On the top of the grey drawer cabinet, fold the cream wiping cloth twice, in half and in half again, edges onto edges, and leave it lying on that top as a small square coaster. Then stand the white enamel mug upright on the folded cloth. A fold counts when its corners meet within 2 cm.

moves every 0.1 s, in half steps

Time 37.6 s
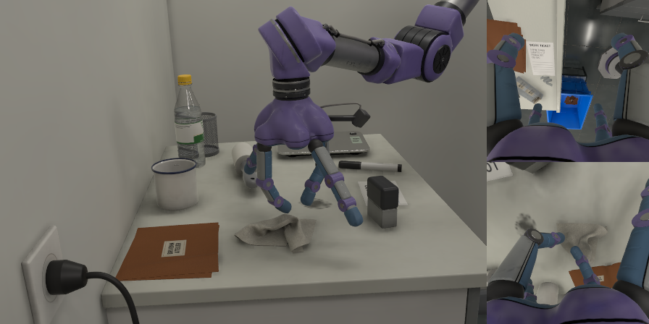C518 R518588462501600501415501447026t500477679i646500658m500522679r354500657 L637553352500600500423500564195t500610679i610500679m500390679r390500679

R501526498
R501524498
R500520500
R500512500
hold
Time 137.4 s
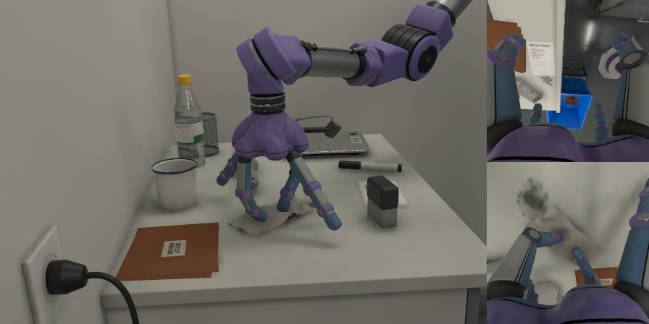C518 R508595473500600500424500435029t500476679i646500658m500525679r354500658 L637553352500600500423500564195t500610679i610500679m500390679r390500679

Rt500505500m500495500
Rt500504500m500495500
R500506500t500504500m500495500
Rt500504500m500495500
R500504500t500504500m500496500
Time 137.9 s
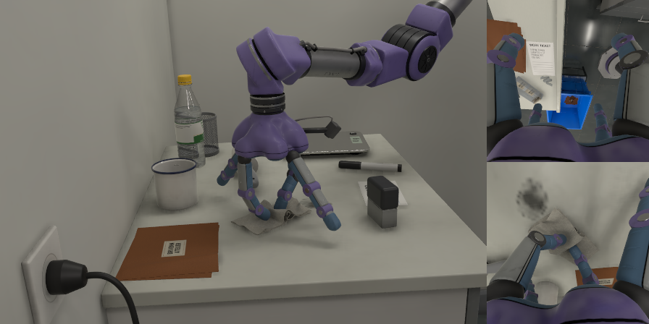C518 R508595473500600500423500436014t500484678i646500658m500517678r354500658 L637553352500600500423500564195t500610679i610500679m500390679r390500679

Rt500504501m500496501
Rt500504501m500496501
Rt500504500m500496500
Rt500505500m500495500
Rt500505500m500495500
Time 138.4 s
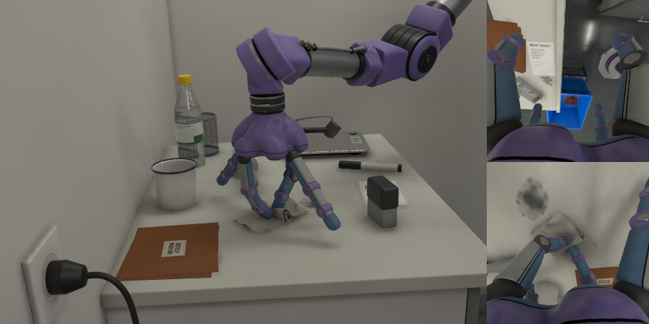C518 R508595473500600500423500436002t500490679i646500658m500511679r354500658 L637553352500600500423500564195t500610679i610500679m500390679r390500679

Rt500501500m500498500
Rt500506496i499500501m500491495r501500501
R502506501t500511494i496500504m500485492r505500504
Rt500514492i491500507m500482489r509500508
Rt500514493i491500507
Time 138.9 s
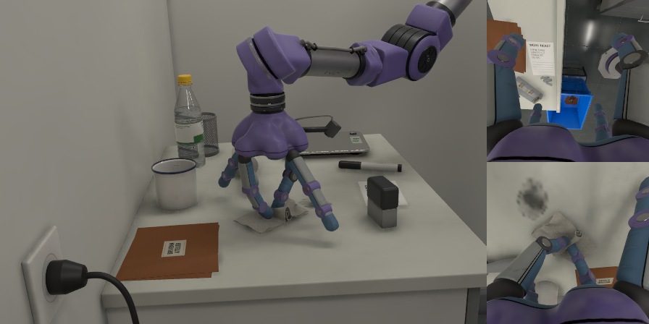C518 R508595473500600500423500436000t500490680i639500663m500510680r360500663 L637553352500600500423500564195t500610679i610500679m500390679r390500679

Ri492500506r508500506
Ri492500506r508500506
Ri492500505r508500506
Ri492500505r508500505
Ri492500505r504500502
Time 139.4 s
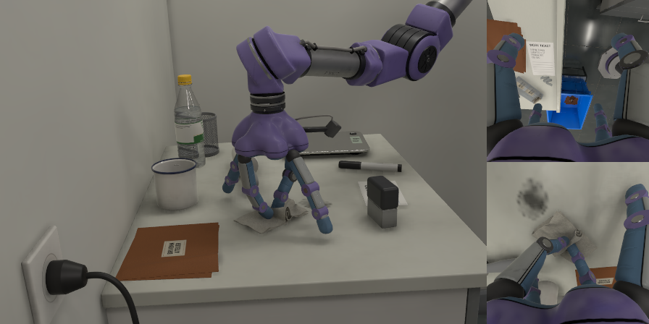C518 R508594473500600500423500436000t500491680i627500671m500511680r372500672 L637553352500600500423500564195t500610679i610500679m500390679r390500679

R500500500i492500505
R500480500497502503500i494500503r504500502
R500458500494504506500i497500501r506500503
R502444501493506508500i498500500r507500504
R500446500492508510500i497500501r505500503
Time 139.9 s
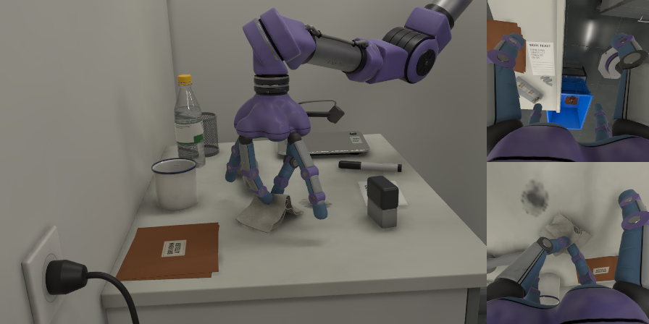C518 R508587473496600497422494438000t500491680i620500675m500511680r378500674 L637553352500600500423500564195t500610679i610500679m500390679r390500679

R497458501492514510500i496500502r504500502
R497468501495520509500
R496482499495528509500
R497492497494534511500r501500500
R496496499496536511500i499500500r502500500
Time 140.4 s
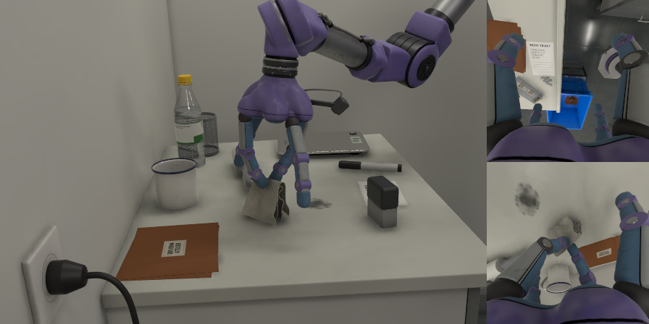C518 R507580473485599493412484456000t500491680i616500677m500511680r382500677 L637553352500600500423500564195t500610679i610500679m500390679r390500679

R494496498496536511500
R494496498496536511500
R496496499496532511500
R498498499497520508500
hold
